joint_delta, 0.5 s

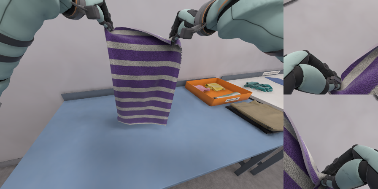R joints 114 68 -54 106 70 -75 82, 593 -105 1307, 72 19 -67, 65 17 74, 0, tips 12 33 105, 18 43 106, 2 42 105. L joints 105 56 -33 100 72 -90 73, 595 117 1338, 72 -19 -67, -65 17 -74, 0, tips 13 -36 105, 19 -42 105, 3 -40 106. Torso joints 178. Base. Head 0 20. Camera 200 6 1316, 85 0 -53, 0 -100 0

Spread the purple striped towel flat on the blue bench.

R502493498496498497501500t506539475i496472483m503486491 L496505503501501504497500t506463475i494527483m501514491 B510369597
